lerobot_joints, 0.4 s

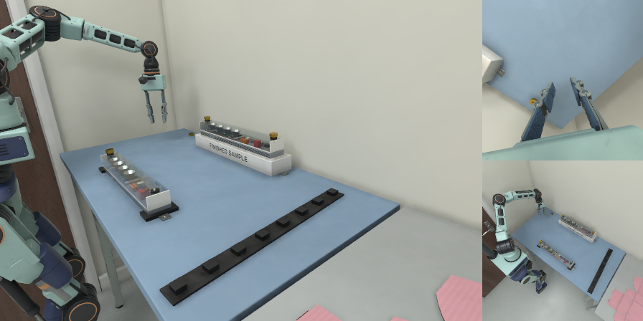R joints -55 63 -65 83 58 72 108, 571 178 108, -1 -1 -100, -82 57 1, 40. Torso joints 410. Base. Camera 97 -1054 355, 56 75 -34, 79 -61 -4
{"j1.pos": -54.8, "j2.pos": 63.1, "j3.pos": -64.7, "j4.pos": 83.2, "j5.pos": 57.7, "j6.pos": 71.7, "j7.pos": 107.9, "grip.pos": 29, "t1.pos": 410.0, "forward.pos": 0.0, "left.pos": 0.0, "turn_left.pos": 0.0}

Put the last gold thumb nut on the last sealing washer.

{"j1.pos": -36.3, "j2.pos": 73.2, "j3.pos": -58.2, "j4.pos": 52.3, "j5.pos": 56.4, "j6.pos": 77.1, "j7.pos": 91.3, "grip.pos": 29, "t1.pos": 410.6, "forward.pos": 0.0, "left.pos": 0.0, "turn_left.pos": 0.0}
